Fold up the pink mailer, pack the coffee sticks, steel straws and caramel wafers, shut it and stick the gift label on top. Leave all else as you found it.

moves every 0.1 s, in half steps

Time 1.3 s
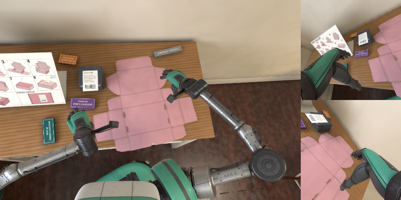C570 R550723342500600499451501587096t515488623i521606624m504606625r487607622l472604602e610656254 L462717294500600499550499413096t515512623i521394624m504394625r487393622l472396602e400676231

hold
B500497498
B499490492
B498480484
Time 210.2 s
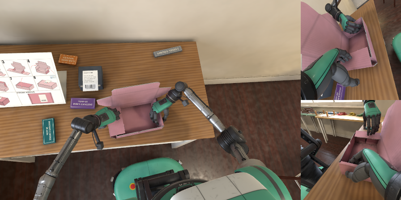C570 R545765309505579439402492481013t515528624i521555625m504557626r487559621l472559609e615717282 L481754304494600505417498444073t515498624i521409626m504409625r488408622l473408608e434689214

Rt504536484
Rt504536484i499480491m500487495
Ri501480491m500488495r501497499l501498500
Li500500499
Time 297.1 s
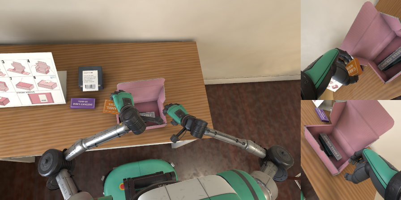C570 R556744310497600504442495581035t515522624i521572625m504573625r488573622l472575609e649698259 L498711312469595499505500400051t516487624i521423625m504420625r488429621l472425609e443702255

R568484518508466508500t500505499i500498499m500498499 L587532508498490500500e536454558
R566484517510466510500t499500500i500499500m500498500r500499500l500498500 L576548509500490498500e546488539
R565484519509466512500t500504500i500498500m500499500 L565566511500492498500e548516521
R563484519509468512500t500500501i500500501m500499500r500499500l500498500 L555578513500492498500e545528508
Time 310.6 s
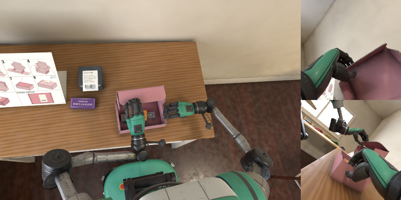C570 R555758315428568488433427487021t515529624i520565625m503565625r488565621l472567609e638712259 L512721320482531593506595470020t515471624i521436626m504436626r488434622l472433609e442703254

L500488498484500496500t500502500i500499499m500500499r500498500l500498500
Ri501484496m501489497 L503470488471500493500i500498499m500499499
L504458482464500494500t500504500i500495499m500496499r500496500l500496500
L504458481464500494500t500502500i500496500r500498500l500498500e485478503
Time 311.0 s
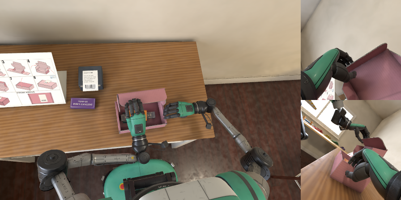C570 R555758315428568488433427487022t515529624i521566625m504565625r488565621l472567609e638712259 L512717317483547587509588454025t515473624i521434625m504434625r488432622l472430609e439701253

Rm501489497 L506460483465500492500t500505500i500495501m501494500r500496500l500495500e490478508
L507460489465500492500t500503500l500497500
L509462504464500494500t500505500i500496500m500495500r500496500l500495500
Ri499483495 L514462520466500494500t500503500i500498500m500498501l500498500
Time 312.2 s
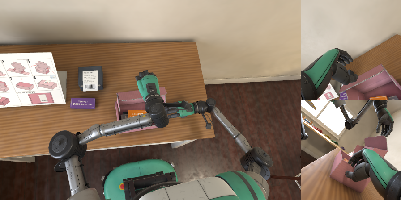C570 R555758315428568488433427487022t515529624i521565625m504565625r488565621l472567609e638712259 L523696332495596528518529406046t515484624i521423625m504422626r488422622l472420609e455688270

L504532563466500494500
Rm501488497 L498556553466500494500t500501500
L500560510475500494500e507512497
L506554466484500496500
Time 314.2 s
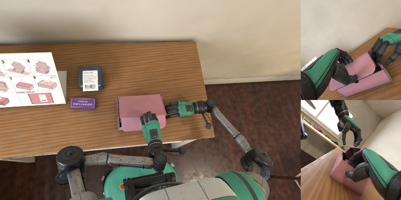C570 R555758315428568488433427487021t515529624i522565625m504564625r488565621l472567609e638712259 L531739304492587549516550415046t514485625i520425625m504421625r488422622l472420609e453708257

L489492555525498508500i501490501
Rm501491497 L488494561519498504500i501488501e497484512
L488506551509498504500t501499499i501485501m500501500
Ri499483494 Lt502498500i501483502m500503500
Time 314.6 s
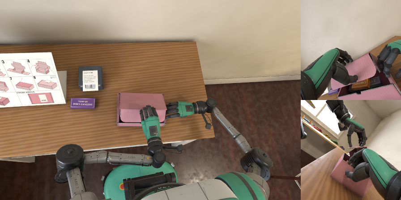C570 R555758315428568489433427487021t515529624i522565625m504564624r488565621l472567609e638712259 L529735311489578562515563424053t515486625i521418626m504419626r488422622l472420609e453706259

Li500501500
Rm500491498 Lt500495500i500503500m500500499
hold
Ri499481494m500491499 Li500501500
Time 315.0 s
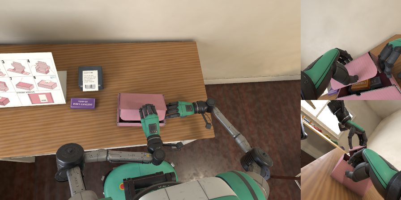C570 R555758315428568489433427487022t515529624i521566625m504565624r488565621l472567609e638712259 L529736313488578561515562423053t516487625i521417626m504420625r488421622l472420609e453706259

hold
L502504509502504500500
L512510511502516500500
L518516512500524500500
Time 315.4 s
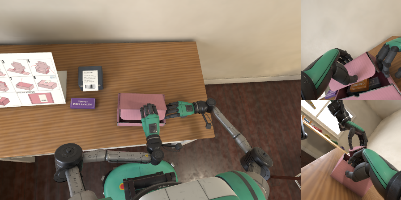C570 R555758315428568489433427487021t515529624i521566625m504565625r488565621l472567609e638712259 L530737313493578563509563423051t513485624i521418626m504420625r488421622l472420609e452705259

Ri499481493 L518522510502520500500
Rm501492499 L517526506504514499500t502497500i500501500m500501501
L512530503504506499500
Ri499481494 L504530501504502499500m500501500e506506499
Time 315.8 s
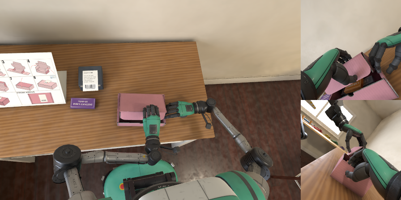C570 R555758315428568489433427487021t515529624i521565625m504565625r488565621l472567609e638712259 L533742313498576565502565424050t513485624i521418626m504420626r488421622l472420609e450705258

L503520503l500503500e504502501
hold
Ri499480494
hold
L501508506502500500500
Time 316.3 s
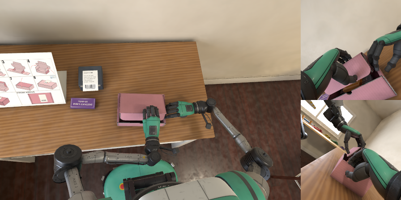C570 R555758315428568489433427487022t515529624i520566626m504565625r488565621l472567609e638712259 L533743313499576565502566424050t513485624i521419626m504420625r488421622l472423609e451706258

Ri500480493m501492500 L499522504508500500500
L497534497508498500500
Ri500479493 L494526488492498500500t502497500
Rm500493499 L490516479475500500500
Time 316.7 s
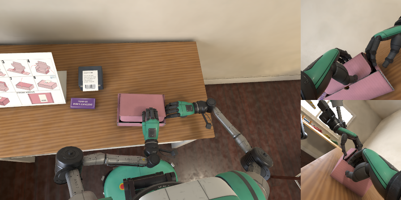C570 R555758315428568489433427487022t515529624i521566626m504565626r488565621l472567609e638712259 L533748311498575567502567425051t514485624i521418626m504419625r488421622l472423609e451708256

L486514478466500498500t500496500m500502500e479490493
L488516479467500499500t500498500r500501500e482490496
Ri499479492 L494510488480500499500
Rr500502501 Lr500501500
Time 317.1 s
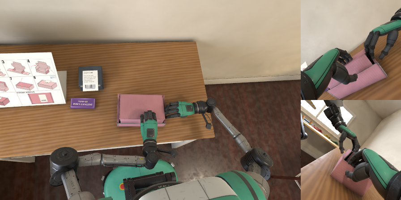C570 R556758315428568489433427487022t515529624i521566626m504565626r488564621l472567609e638712259 L531749306499586551502551414051t515482624i521415626m505415626r488419622l472423609e447706256

Ri499478492 Lr500501499
Lr500501499
Rr500502500 L499502504500500500500r500501500
hold
Ri500477492
Rm500492498
Rr499503501
Ri500477491
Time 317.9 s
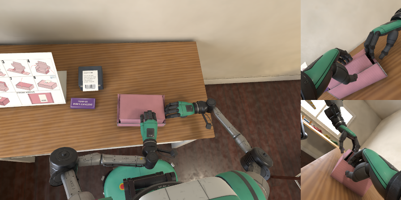C570 R556758315427568489433427487022t515529624i520566626m504565626r488565621l472567609e638712259 L531749306499586551501551414050t515482624i521416626m504416626r488419622l472423609e447706255

Ri500476491m501492498 L498506498496498499500
L497510495
L497512495
hold
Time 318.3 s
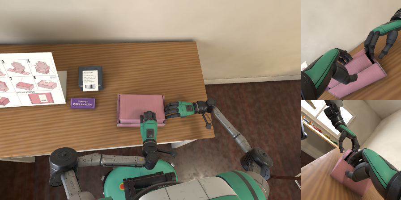C570 R555758315427568489433426488022t515529624i522566626m505565626r487565622l472567609e638712259 L531749306499586551502551414052t515482624i522415626m505414626r488418622l472423609e447706255

Rr500504501 Lr500500499
Ri498475491m500491498
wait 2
Ri496475490m499491497
hold
Rr499504500
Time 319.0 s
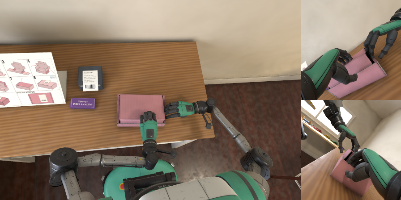C570 R555758315427568488433426488022t515529624i522566625m504565625r488565622l472567609e638712259 L531750306499586551502551414053t515482624i522414626m505414626r488417621l472423609e447706255

Ri498474490
hold
Rr500505501
hold
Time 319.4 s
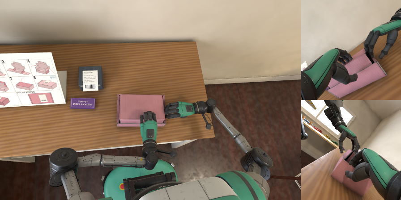C570 R556758315427568488433426487022t515529624i516566625m503566625r487565621l472567609e638712259 L531750305499586551502551414053t515482624i522414626m505414626r488417621l472423609e447706255

hold
Rm501490497
hold
Ri504474490
R500534498m502490497 L498510500496498501500
R505512497497506485500r500505502 L493518496484498500500
R512486491498512481500i496473490 L485528493471498500500
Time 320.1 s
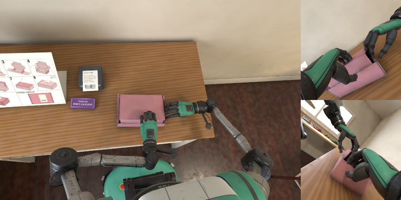C570 R555758315429569490431428489021t515529624i525565625m505565626r488565621l472567609e639711258 L531750305499588548502548412053t515482624i522414626m505413625r488417621l472423609e447706255

R525468487497518477500r499505502 L480540489467498499500
R537458490498524475500r499504501 L479546491469498499500i499506500r500500501
R535460490498526475500i501506502m499503500r500498499 L490522498482498498500r500500501l500496500
R531464489499528477500i501521508m499508502r500497499 Lt500503500i500504500m500503500r500504500
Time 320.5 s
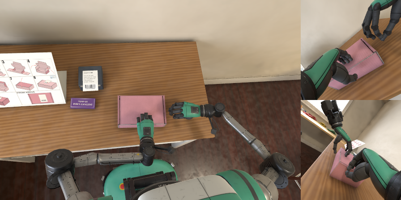C570 R562751314441580500420441503005t515529624i520541617m505557623r487569623l472567609e653699251 L528756303499595531503531405048t515482624i521419626m504419625r488417622l472422609e444706253

R531464491499530477500i501522508r500497499 Li500503500
R531466491499530477500i501514505m500505502 Lm500503500
R531466491499528477500m500502501 Lm499503500
R529466490499528477500
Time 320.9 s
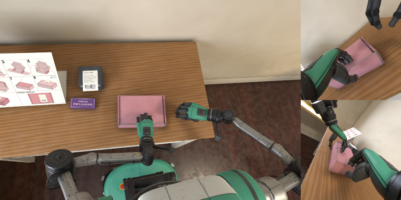C570 R570744312457590510413455522020t515529624i521564626m504564625r487566622l472567609e662678247 L527757303499595530503530405048t515484624i521422626m504421625r488421621l472419609e444706253

R520476494499520485500i500501500
Lm500502500
hold
hold
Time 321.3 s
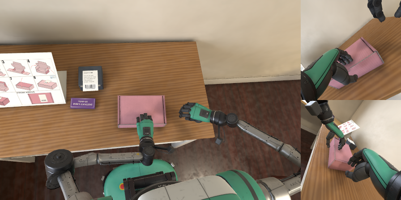C570 R572741311464592514413461530021t515529624i521565626m504565625r487566622l472567609e663668246 L527757303499595530504530405048t515484624i521422626m504422625r488421621l472419609e444706253

hold
hold
hold
R502502502
hold
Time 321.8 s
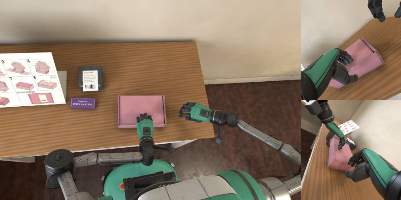C570 R573741312464592514413461530021t515529624i521565626m504565625r487566622l472567609e663668246 L527757303499595530504530405047t515484624i521422626m504422625r488421621l472419609e444706253

Lm501501500
hold
Lm501500500
L500502500
L500506500
L500510500
L500510500
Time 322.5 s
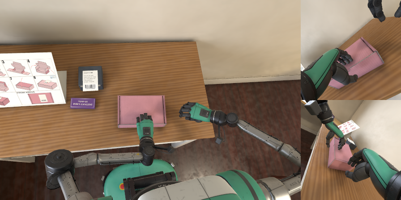C570 R573741312464592514413461530021t515529624i521565626m504565625r487566622l472567609e663668246 L527757303499595531504531405048t515484624i521422626m504422625r488421621l472419609e444706253

R500500500 L500510500
Lm500501501
hold
hold
L493464503502500500500i500501500m500501501l501501500
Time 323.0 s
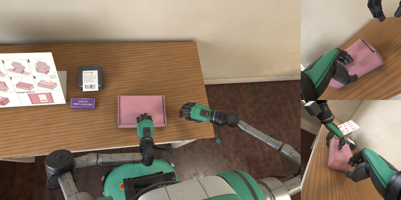C570 R573741311464592514413461530021t515529624i521565626m504565625r487566622l472567609e663668246 L527757303499595531504531405048t515484624i521422626m504422625r488421621l472419609e444706253

L483428502506500501500t500498500i500503500m500502501r500502500l501503500
L459414509508506502500t501496500m499500500r500503500e451454491
L436426512510510500500t501488498i500506499m500502499r500504500l500503500e426438473
L419440520510510500500t500499500i500502500m500501500
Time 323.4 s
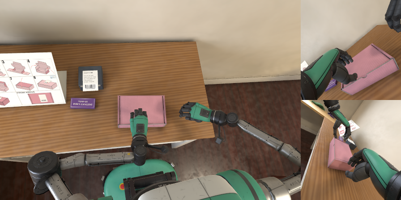C570 R573741312463592514413461530021t515529624i521565626m504565625r487566622l472567609e663668246 L517740306500592538499538408038t515478624i521426625m504423625r488424621l473422609e435698250

L413458529510506500500t500492499i500506499m500504499l500502500
L409474539510500500500t500503501i500499500m500501500
L408488544510494500500t500498500i500501500r500502500l500502500
L406494550508492500500t500503501i500499501m500502501e464466453
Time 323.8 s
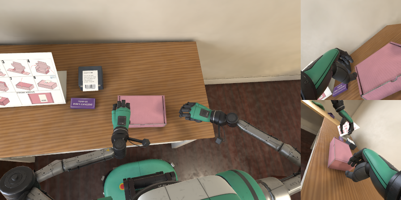C570 R573741312463592514413461530021t515529624i521565626m504565625r487566622l472567609e663668246 L498735315499590544500544410036t515477624i521427625m504425625r488426621l473424609e421688238

L404496550508492500500t500501500i500501500l500502500e471468456
L404494550510492500500t500498500m500501500r500501500e476474460
L404494550510492500500t500492499i500504499m500501499r500502500l500502500e482478463
L404496550510492500500t500498500i500501500m500501500e486482470
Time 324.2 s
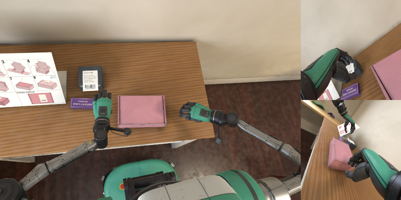C570 R572741312464592514413461530021t515529624i521565626m504565625r487566622l472567609e663668246 L477734326497586550505550414030t515474624i521430625m504427625r488428621l473426609e416682229

L405494548510492500500t500494499i500504500m500503500r499502500l500502500
L407496548510492502500t500502500i500499500m500499500
L412496545508492502500t500503500i500500501m500502500r500501500
L444498528506494501500t500504501i500499500
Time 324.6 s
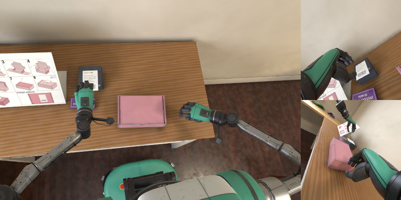C570 R573741312464592514413461530021t515529624i521565626m504565625r487566622l472567609e663668246 L458733336493583555509555417030t515475624i521430626m504429625r487429621l473428609e414680225

L479496510
L500498500
L502500498500500500500
L502504498502500498500t500498500i500501500m500502500r500502500l500502500
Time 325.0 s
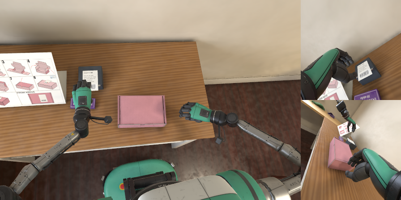C570 R573741312464592514413461530021t515529624i521565626m504565625r487566622l472567609e663668246 L457733336493583556509556418031t515476624i521430625m504430625r488430621l473428609e414680224

L501528494514500501500t500495499m500501500
L500552490528500502500t500498500m500502500
L501566486534500504500t500498500r500502500l500502500
L501566486536500504500t500494499i500503500m500502500r500503500l500503500e519550508
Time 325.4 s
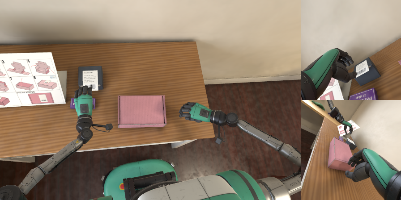C570 R573741312464592514413461530021t515529624i521565626m504565625r487566622l472567609e663668246 L457743335491570571508571430026t515473624i521432625m504432625r488432621l472430609e416687224

L500570498536500502500t500498500i500504500m500503500e528556523
L501572513533500501500t500496499i500502500m500501500e537562533
L500556527522500503500t500502501m500502500
L497530538514500503500t500498500i500501500
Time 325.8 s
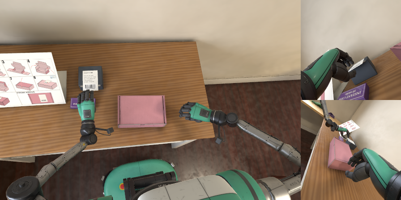C570 R573741312464592514413461530021t515529624i521565626m504565625r487566622l472567609e663668246 L457755339490554584506584446021t515470624i521434625m504434625r488434621l472432609e423699230

L494510544t501492498i500504499m500502499
L494502542t500501500i500501500m500501500
L496498526m500500501
Lm500499501
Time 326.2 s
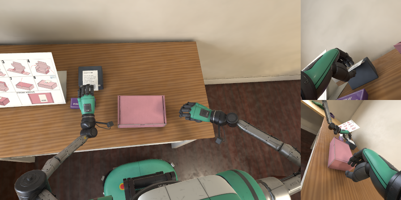C570 R573741312464592514413461530021t515529624i521565626m504565625r487566622l472567609e663668246 L456756346490553584506585448019t515470624i521436625m504435626r488434621l472432609e427701235

hold
Lt500498500i500501500m500504499r500502500l500502500
Lt500496500i500504500m500506499r500504500l500505500
Lt500496500
Lt500496500i500504500m500504500r500504500l500505500
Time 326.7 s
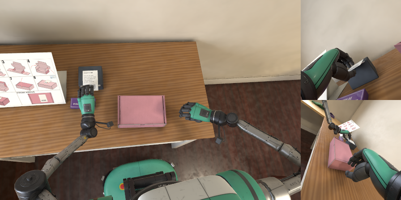C570 R573741312464592514413461530021t515529624i521565626m504565625r487566622l472567609e663668246 L456756346490553584506585447013t515468624i521439625m504440625r488438621l472436609e426701235

Lt500497500i500504500m500504500r500504500l500505500
Lt500497500i500504500m500504500r500504500l500505500
Lt500497500i500504500m500504500r500504500l500505500
Lt500496500i500504500m500504500r500504500l500505500
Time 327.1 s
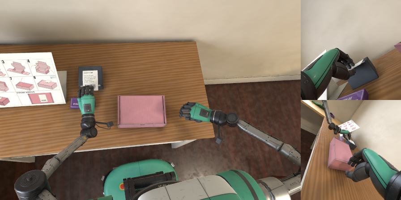C570 R573741312464592514413461530021t515529624i521565626m504565625r487566622l472567609e663668246 L456756346490553584506585447005t515464624i521443625m504445625r488442621l472442609e426701235

Lt500496500i500504500m500504500r500504500l500505500
Lt500496500i500505500m500504500r500504500
Lt500499500i500502500m500501500r500505500l501503500
Lt500493498i499502499m500502499r500505500l501503500
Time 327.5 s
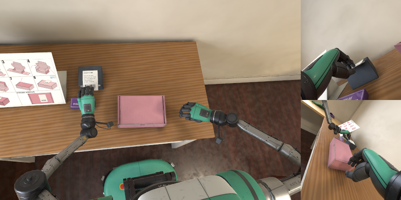C570 R573741312464592514413461530021t515529624i521565626m504565625r487566622l472567609e663668246 L456756346490553584506585448001t515463625i521447626m504447626r488447621l472447609e426701235

Lt501486495i499505498m500503498
Lt502482493i499507497m500504497r500502499l500501500
Lm501505497r500503499
Li500508497m501507497l500501500
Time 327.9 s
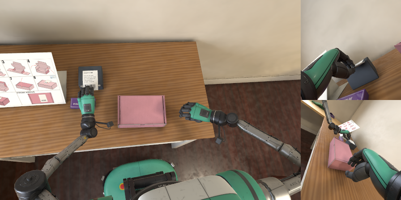C570 R573741312464592514413461530021t515529624i521565626m504565625r487566622l472567609e663668246 L456756346490553584506585448000t515460624i521447625m504447625r487449622l473449609e426701235

hold
Lr501504498
Lt501484494
L500500500
L500484498502500498500
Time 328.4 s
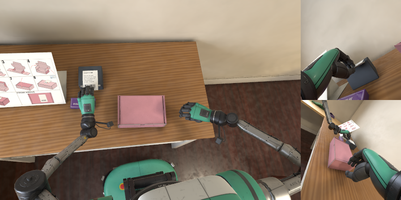C570 R573741312464592514413461530021t515529624i521565626m504565625r487566622l472567609e663668246 L456756346490553584506585448000t515460624i521448625m504447625r488450621l473450609e426701235

L501466494506500499500
L502450490512500501500
L500438490514500501500t501486495m500504498r500501500
L500428490518500502500e482476490
